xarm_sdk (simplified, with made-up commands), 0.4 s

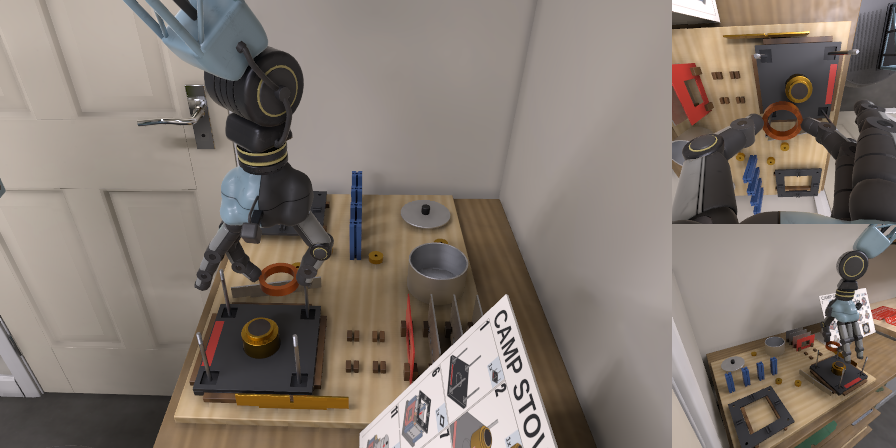R 593 71 163, 0 2 -100, -98 21 1, 50, tips 0 -40 176, 30 99 175, 0 33 177, -30 99 175. Base. Camera 646 -483 634, 5 81 -58, 100 -7 -2
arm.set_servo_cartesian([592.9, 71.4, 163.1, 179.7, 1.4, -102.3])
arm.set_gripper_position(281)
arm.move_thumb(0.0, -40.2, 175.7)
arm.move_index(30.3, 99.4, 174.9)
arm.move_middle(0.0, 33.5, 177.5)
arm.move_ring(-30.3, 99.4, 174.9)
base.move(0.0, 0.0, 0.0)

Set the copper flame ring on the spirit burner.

arm.set_servo_cartesian([556.3, 54.9, 106.4, 179.6, 1.4, -99.6])
arm.set_gripper_position(199)
arm.move_thumb(0.0, -28.3, 173.6)
arm.move_index(30.3, 99.2, 175.0)
arm.move_middle(0.0, 17.4, 173.2)
arm.move_ring(-30.3, 99.2, 175.0)
base.move(-0.1, 0.0, 0.0)
